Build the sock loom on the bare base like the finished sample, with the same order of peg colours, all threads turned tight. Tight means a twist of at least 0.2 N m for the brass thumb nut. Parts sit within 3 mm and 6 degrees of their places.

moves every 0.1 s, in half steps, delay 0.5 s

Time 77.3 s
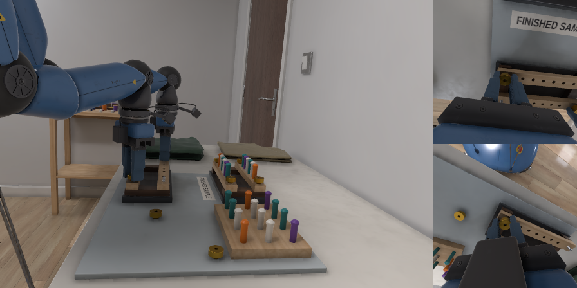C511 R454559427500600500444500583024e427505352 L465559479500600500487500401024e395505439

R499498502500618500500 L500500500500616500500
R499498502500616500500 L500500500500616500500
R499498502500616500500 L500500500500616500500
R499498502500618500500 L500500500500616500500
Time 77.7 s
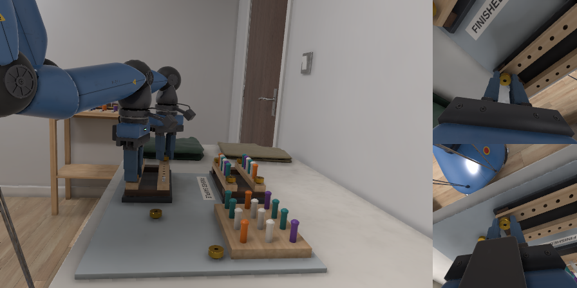C511 R454559427500600500529500596024e427505352 L465559479500600500415500447024e395505439

R499498502500616500500 L500500500500614500500
R499498502500616500500 L500500500500616500500
R501498503500616500500 L500500500500616500500
R501498503500616500500 L500500500500616500500
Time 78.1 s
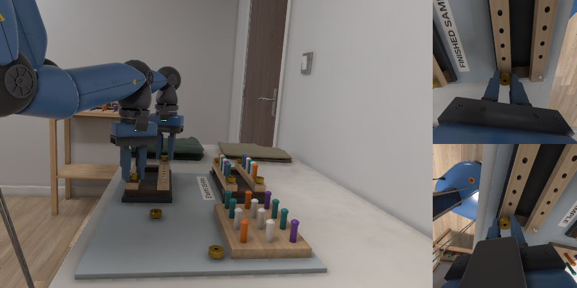C511 R454559427500600500588500548024e427505352 L465559479500600500402500522024e395505439

R502498501500616500500 L500500500500616500500
R502498501501616498500 L500500500500616500500
R502498501500616500500 L500500500500616500500
R502498501500616500500 L500500500500616500500
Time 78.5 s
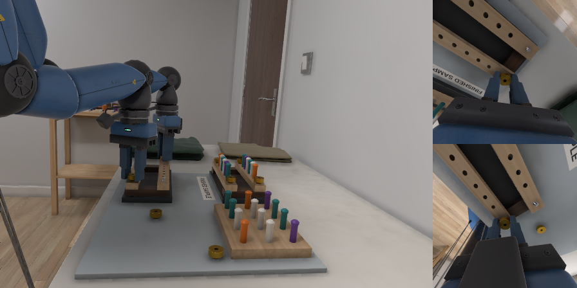C511 R454559427500600500592500462024e427505352 L465559479500600500455500589024e395505440

R502498501500616500500 L500500500500616500500
R502498501500616500500 L500500500500616500500
R500498500498616499500 L500500500500614500500
R500498500498616499500 L500500500500614500500
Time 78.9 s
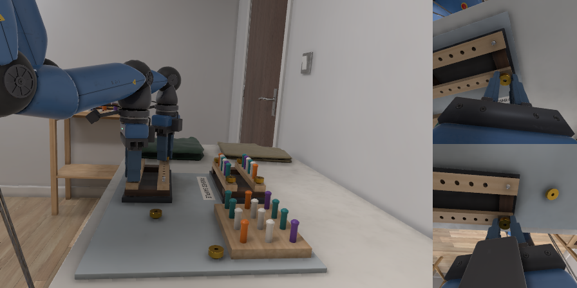C511 R454559427500600500518500402024e427505352 L465559479500600500551500586024e395505440

R501498498500616500500 L500500500500616500500
R501498498500616500500 L500500500500618500500
R501498498500588500500 L500500500500590500500
R500498500500542500500 L500500500500542500500
